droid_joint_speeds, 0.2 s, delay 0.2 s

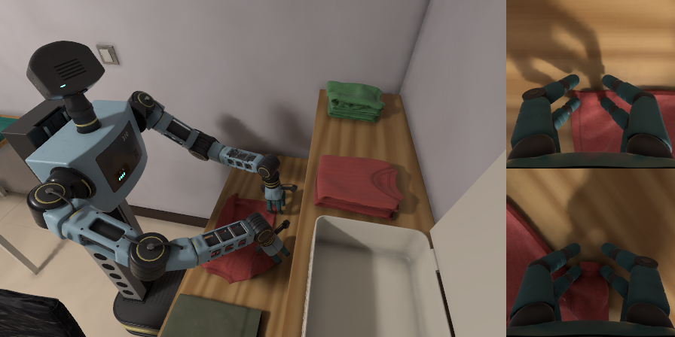R joints 70 17 -89 58 -103 56 -94, 616 -61 22, 24 24 -94, 71 -71 0, 26, tips 18 -21 131, 19 22 131, -19 22 131, -19 -22 131. L joints 43 7 -31 63 23 -89 108, 599 142 19, 17 -2 -99, -9 -100 0, 29, tips 18 23 131, 19 -23 131, -19 -23 131, -19 22 131. Torso joints 692. Base. Camera 663 -604 921, -15 72 -67, 99 16 -5

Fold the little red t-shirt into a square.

[0.00, 0.00, 0.00, -0.01, 0.00, 0.00, 0.00, 0.90, 0.000, 0.019, 0.000, 0.000, -0.008, 0.000, 0.000, -0.010, 0.000, 0.000, 0.012, 0.000, 0.01, -0.02, 0.00, -0.02, -0.01, 0.01, 0.00, 0.86, 0.000, -0.016, 0.000, 0.000, 0.012, 0.000, 0.000, 0.014, 0.000, 0.000, -0.014, 0.000, 0.000, 0.000, 0.000, 0.00]
